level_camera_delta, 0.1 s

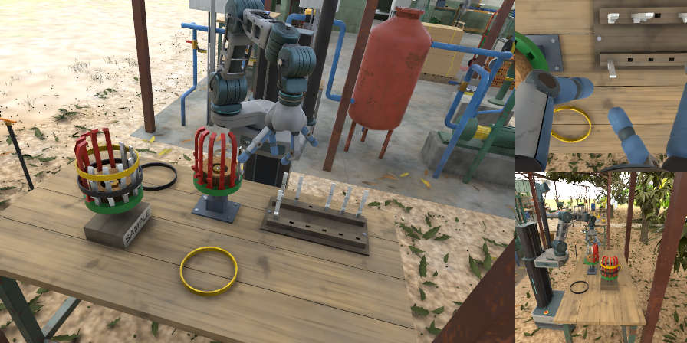R 112 459 773, -1 100 0, 51 1 -86, 30, tips 0 -24 158, 124 0 139, 0 24 157, -124 0 138. Base. Camera 714, 6 56 83, 99 -10 0

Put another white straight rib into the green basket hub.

R511548486499528499501t500499499i501500500m500500500r500500501 B500500500
